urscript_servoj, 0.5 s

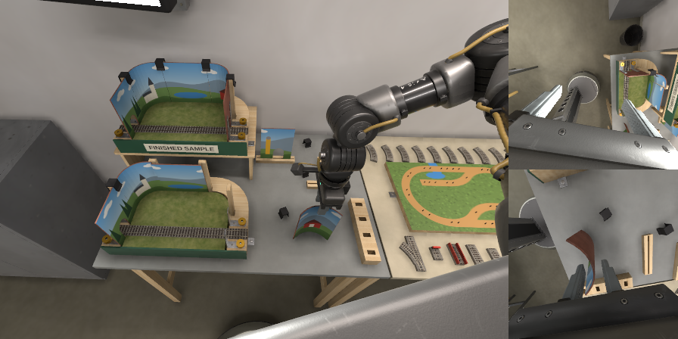R joints 95 39 -124 123 -61 -12 -85, 408 -280 176, 0 0 -100, 96 -28 0, 30. L joints 164 59 -134 135 -84 39 -150, 330 400 498, 0 -1 -100, 82 -57 0, 110. Torso joints 930. Base. Head -14 52. Camera 123 -18 768, 60 -15 -79, -24 -97 0
servoj([1.6638, 0.6871, -2.1719, 2.1388, -1.0678, -0.2161, -1.4868]) # right
rq_move(185) # right
servoj([2.8547, 1.0267, -2.3388, 2.3622, -1.4656, 0.6820, -2.6241]) # left
rq_move(0) # left
set_torso([0.930])
set_base([0.000, 0.000, 0.0000])
set_head([-0.2450, 0.9069])

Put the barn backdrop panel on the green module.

servoj([1.5915, 0.6763, -2.1797, 2.0826, -1.0308, -0.2627, -1.5317]) # right
set_base([0.000, 0.000, 0.0005])
